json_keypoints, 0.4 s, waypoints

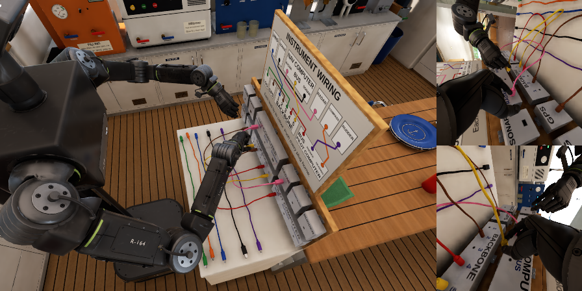R 579 35 972, 74 -1 -67, 2 100 0, 1, tips 12 31 104, 17 51 105, 5 38 53, -9 36 47, -18 35 43. L 567 187 1013, 70 0 -72, 1 100 0, 14, tips 13 -20 105, 13 -58 105, 5 -37 63, -8 -34 56, -18 -33 50. Base. Camera 353 -406 1661, 13 56 -82, 97 -24 -1
{"right": {"points": [490.7, 36.8, 1052.8, 579.1, 24.6, 971.9, 579.6, 45.6, 972.0], "thumb": [12.2, 30.8, 103.8], "index": [17.2, 50.6, 105.3], "middle": [5.1, 38.2, 52.5], "ring": [-8.5, 35.9, 47.0], "little": [-18.3, 34.8, 42.8]}, "left": {"points": [483.5, 187.8, 1099.0, 567.1, 204.4, 1012.8, 566.9, 170.1, 1012.8], "thumb": [13.1, -20.2, 104.6], "index": [12.9, -57.6, 105.2], "middle": [4.9, -36.5, 62.8], "ring": [-8.2, -33.8, 55.5], "little": [-17.8, -32.9, 50.2]}, "base": [0.0, 0.0, 0.000]}

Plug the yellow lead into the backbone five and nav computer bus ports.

{"right": {"points": [500.4, 63.1, 981.2, 580.6, 28.9, 898.1, 586.3, 48.4, 898.1], "thumb": [15.3, 40.4, 100.8], "index": [14.7, 39.2, 101.2], "middle": [5.1, 38.3, 52.4], "ring": [-8.6, 36.1, 46.9], "little": [-18.1, 34.8, 42.8]}, "left": {"points": [483.4, 188.7, 1099.0, 567.0, 205.4, 1012.8, 566.8, 171.0, 1012.8], "thumb": [13.1, -20.1, 104.6], "index": [12.9, -58.2, 105.8], "middle": [4.8, -36.5, 62.8], "ring": [-8.3, -33.9, 55.1], "little": [-17.5, -33.0, 50.4]}, "base": [0.1, -0.5, 0.000]}
